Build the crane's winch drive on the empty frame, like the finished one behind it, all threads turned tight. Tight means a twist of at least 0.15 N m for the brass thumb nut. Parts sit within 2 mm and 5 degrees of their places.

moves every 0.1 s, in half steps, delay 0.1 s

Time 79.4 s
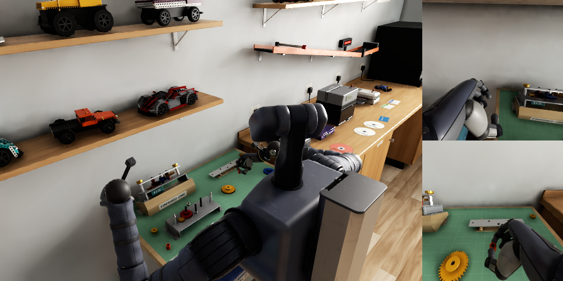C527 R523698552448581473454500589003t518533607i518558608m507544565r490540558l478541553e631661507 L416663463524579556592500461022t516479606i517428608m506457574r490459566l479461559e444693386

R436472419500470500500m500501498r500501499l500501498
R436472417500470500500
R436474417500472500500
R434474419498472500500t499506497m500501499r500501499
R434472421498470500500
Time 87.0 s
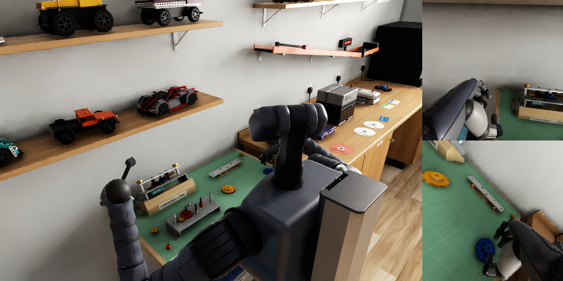C527 R567704574500600500417500555019t517523606i517571607m506543574r491540566l479539559e632672499 L416663463524579556592500461022t516479606i517428608m506457574r490459566l479461559e444693385

hold
R500498498
hold
R500508500
R500524500
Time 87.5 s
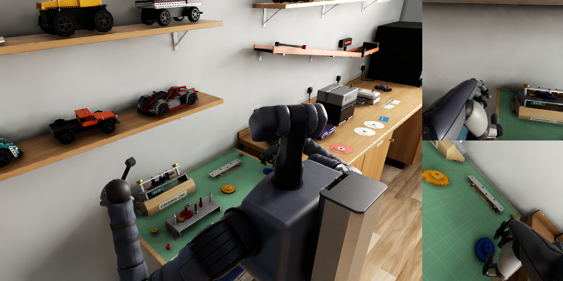C527 R567705574500600500416500555019t517523606i517571607m506543574r491540566l479539559e632672499 L416663463524579556592500461022t516479606i517428608m506457574r490459566l479461559e444693385

R500532500
R498528500
R500518500
hold
hold
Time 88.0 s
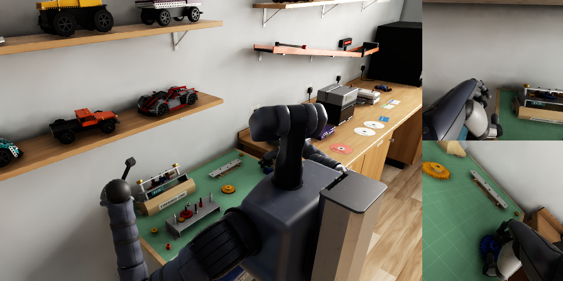C527 R567710574500600500416500555019t517523606i517571607m506543574r491540566l479539559e632674498 L416663463524579556592500461022t516479606i517428608m506457574r490459566l479461559e444693385

hold
R498500500t500505500i500495500
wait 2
R500500502t500502500i500495500
Rt500497500
R500500500t500499499i500499499
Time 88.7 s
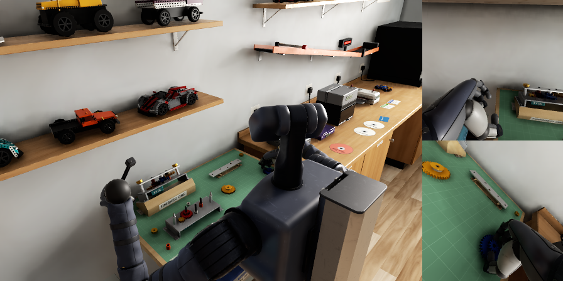C527 R567710574500600500416500555013t517527607i517565608m506543574r491540566l479539559e631674498 L416663463524579556592500461022t516479606i517428608m506457574r490459566l479461559e444693385

Rt500503498i500498498m500500498r499500498l500500499
Rt501508498i501496498m500500497r500500497l501500497
R498494500t500504499i500497499m500500497
R498484498t501505499i501494499m500500497r500500497l501501497
R489470489i501494498m500500497r500500497l501500497
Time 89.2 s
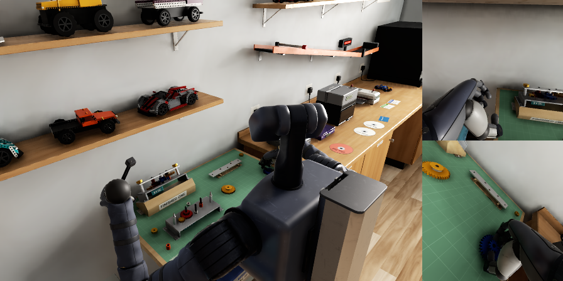C527 R567710574500600500416500555012t517527606i517565607m506543571r491540563l479539557e632674498 L416663463524579556592500461022t516479606i517428608m506457574r490459566l479461559e444693385

R473458473500498500500m500500497l500500498
R453456455500496500500t500505498m500500497r500500497l500500498
R436462439500496500500
R427472430500496500500i501493497m500500497r500501497l500501498
R425476428500494500500t500506497m500500497l500501498
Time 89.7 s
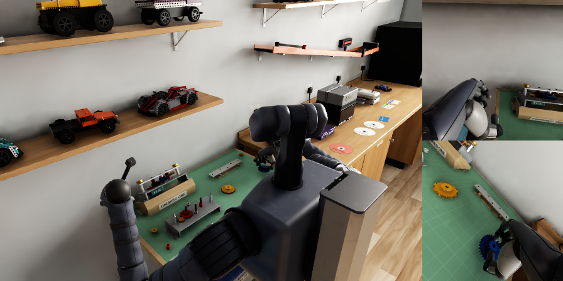C527 R555700562501600501415500553012t518528607i518565608m506544567r491540559l479540554e631672499 L416663463524580556592500461022t516479606i517428608m506457574r490459566l479461559e444693385

R423480427498494502500t500507497i502492497m500500497e475514511
R423480427498494502500m500501498r499501499l500501499e466518514
R423482427500494500500r499501499l500501499e460518520
R423480427500494500500i501491496m500501499
R425480428500494500500r500501499
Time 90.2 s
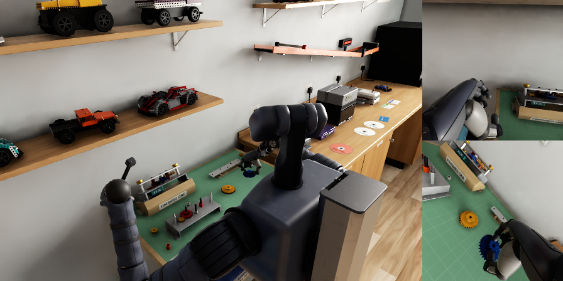C527 R534694542501600500412500548012t518528607i518565608m506544563r490542557l478541551e622676504 L416663463524580556592500461022t516479606i517428608m506457574r490459566l479461559e444693386

R425480428500494502500
R423480427498494502500
R423480427498494500500
R423480427500494500500
R423480427500494502500
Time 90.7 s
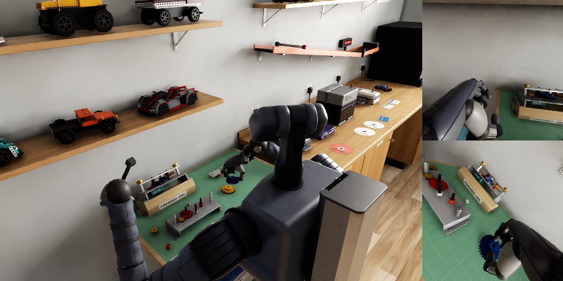C527 R513689522500600500410500543012t518528607i518565608m506545563r490542556l478541551e600682510 L416663463524580556592500461022t516479606i517428608m506457574r490459566l479461559e444693386

R425480428
R425480426500494500500
R423482425500494500500e392510493
R423482427500494500500
R427488430500494500500
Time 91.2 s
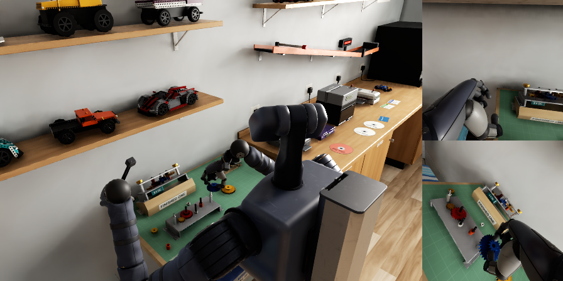C527 R491683502500600500408500539012t518528607i518565608m506545563r490542556l478541551e571685510 L416663463524580556592500461022t516479606i517428608m506457574r490459566l479461559e444693385

R431502434500496500500
R445520448498496502500
R467534468500496502500
R487532487
R496516496
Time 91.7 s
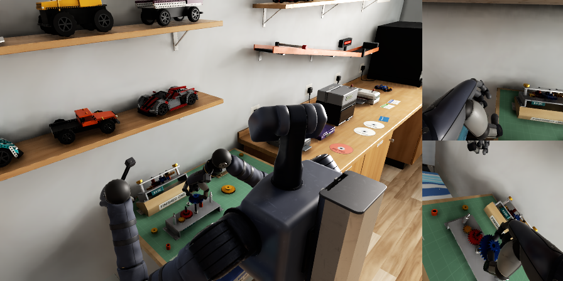C527 R477688488500600500406500535012t518528607i518565608m506545563r490542556l478541551e560687504 L416663463524579556592500461022t516479606i517428608m506457574r490459566l479461559e444693385

hold
hold
hold
R502504500500498500500
R502508500502498502500
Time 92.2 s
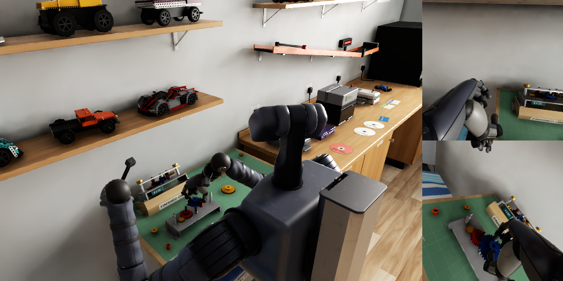C527 R477689488500600500406500534012t518528607i518565608m506545563r490542556l478541551e560688504 L416663463524579556592500461022t516479606i517428608m506457574r490459566l479461559e444693385

R502508500
R500508500
R500508500
R500508500
R502510500
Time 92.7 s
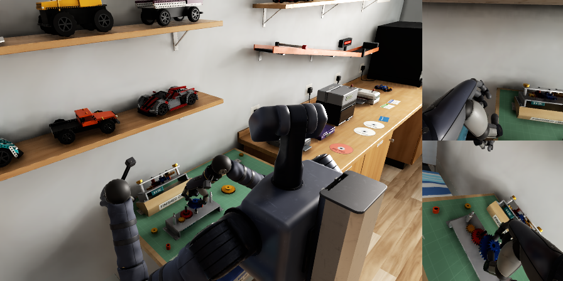C527 R477691488499600501406499534012t518528607i518565608m506545563r490542556l478541551e562689504 L416663463524579556592500461022t516479606i517428608m506457574r490459566l479461559e444693385

R502512500
R500514500
R500518500
R500518500
R500514500
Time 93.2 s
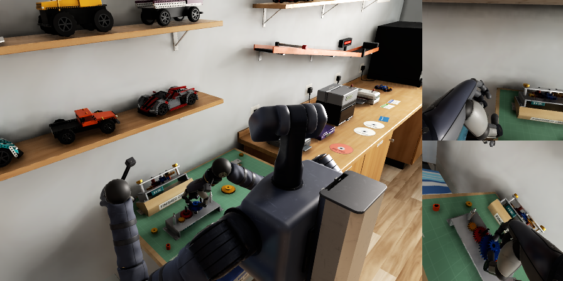C527 R477695488499600501406499534012t518528607i518565608m506545563r490542556l478541551e565690503 L416663463524579556592500461022t516479606i517428608m506457574r490459566l479461559e444693385

R500512500
R500510500
R500510500
R500510500
R500508498
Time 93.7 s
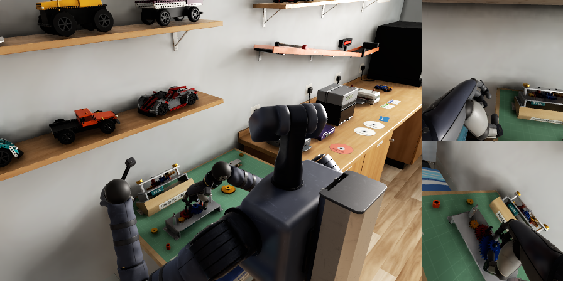C527 R477699488499600501406499534012t518528607i518565608m506545563r490542556l478541551e566691502 L416663463524579556592500461022t516479606i517428608m506457574r490459566l479461559e444693385

R500506498
R500502500
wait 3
Rt500503499i501495498
Rt499500500i500499500
Rt500498500i500502500
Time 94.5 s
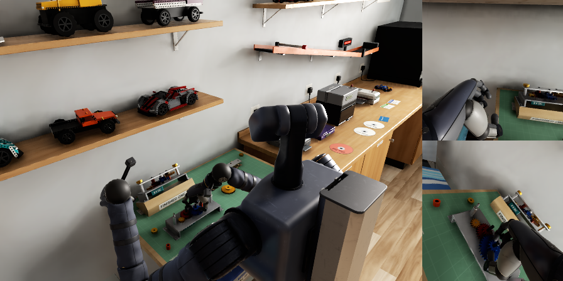C527 R477699488499600501406499534012t518528607i518565608m506545563r490542556l478541551e566692502 L416663463524579556592500461022t516479606i517428608m506457574r490459566l479461559e444693385

Rt500497500i500503500
Rt500496500i500504500
R502498500t499492501i499508500m500499503r500499502l500499501
Rt499494500m500499507r500497503l501497503
R500500500i499505499m500498507r500499506l500498505
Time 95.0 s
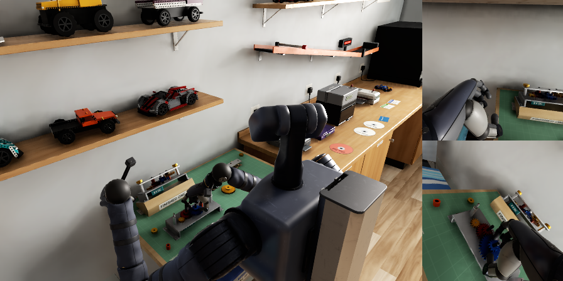C527 R477699488499600501406499534024t517520607i517573608m506544566r490541558l478540552e567692502 L416663463524579556592500461022t516479606i517428608m506457574r490459566l479461559e444693385

Rm500500506r500499504
Rm500500505r500500503l500500502
R500496500r500500502l501500502
R500490500r500500502
R504474502m500500501r500500502
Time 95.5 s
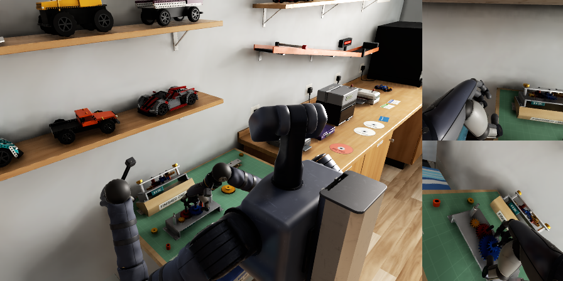C527 R477698488499600501406499534025t516519607i517575607m506543574r490540563l479539557e566691502 L416663463524579556592500461022t516479606i517428608m506457574r490459566l479461559e444693385

R507454507498500502500r500500502l500500502
R518448522494504503500r500500502
R532454544487510507500r500500502
R546472561481512510500l500500501
R556496574479514512500
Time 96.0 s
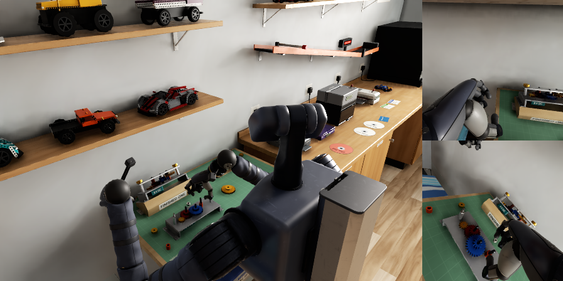C527 R485687499492599490409497541025t516519607i517575607m506543574r490540566l478539559e571689506 L416663463524579556592500461022t516479606i517428608m506457574r490459566l479461559e444693385

R560514581479516512500
R560522581479516512500
R560524581478516514500
R562526581478516514500
R562526579479516512500
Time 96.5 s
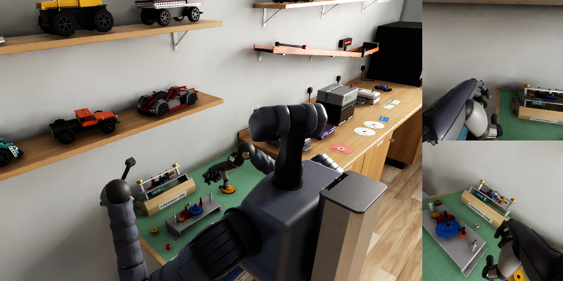C527 R499693518479594474416496554025t516519607i517575607m506543574r490540566l478539559e597690503 L416663463524579556592500461022t516479606i517428608m506457574r490459566l479461559e444693385

R560526579477518512500
R556528576479516512500
R553530570481514512500
R541532553483512508500
R521536530487510507500
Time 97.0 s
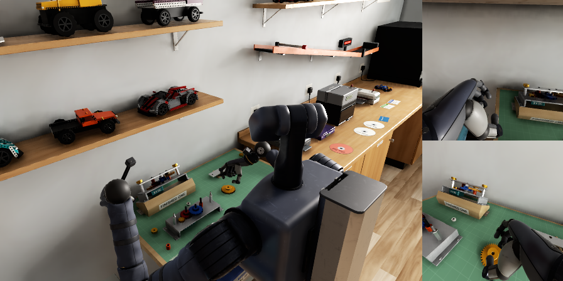C527 R514700537464584460424499566025t516519607i517575607m506543574r490540566l478539560e610690498 L416663463524579556592500461022t516479606i517428608m506457574r490459566l479461559e444693385

R507528513493506505500
R502514502
hold
hold
R495510493
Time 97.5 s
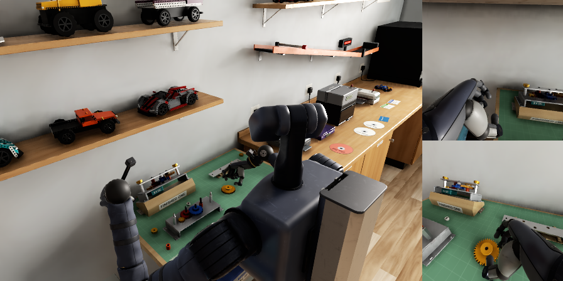C527 R514704539461582458426500568025t516519607i517575607m506543574r490540566l478539560e610692496 L416663463524579556592500461022t516479606i517428608m506457574r490459566l479461559e444693385

R491520489
R489524487
R489522487
R491518491
R495512493
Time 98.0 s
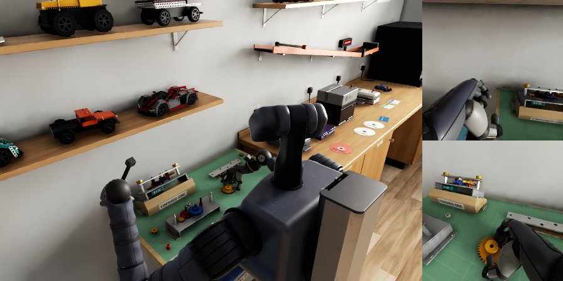C527 R512709536461582458426500567025t516519607i517575607m506543574r490540566l478539560e610694494 L416663463524579556592500461022t516479606i517428608m506457574r490459566l479461559e444693385

R496506496
hold
R500502500
Rt499500500
Rt500504500i500496500
R498502500t500505500i500495500
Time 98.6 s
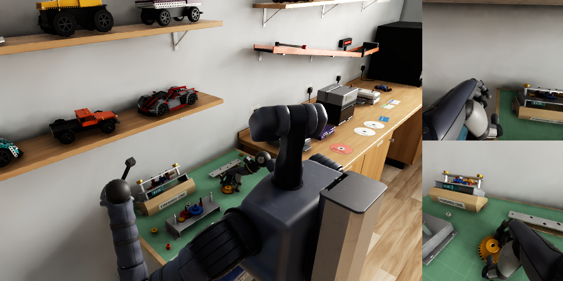C527 R511710535461582458426500567024t517519606i517574607m506543574r490540566l478539560e609694493 L416663463524579556592500461022t516479606i517428608m506457574r490459566l479461559e444693385

hold
Ri500495500
Ri500495500
Rt499503500i500501500
Ri500502500
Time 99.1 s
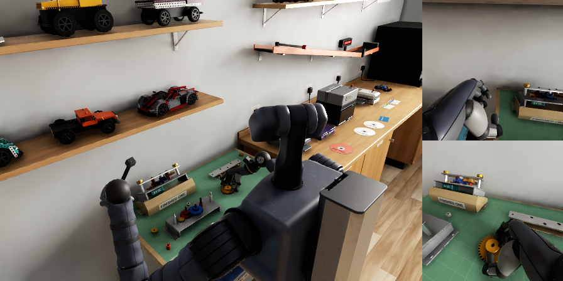C527 R511710535461582458426500567017t518523607i517568608m506543574r490540566l478539560e609694493 L416663463524579556592500461022t516479606i517428608m506457574r490459566l479461559e444693385

Rt500504500
Rt500504500
Rt500504500
Rt499500500
Rt499500499i500497499m500500499r500500499l501500499
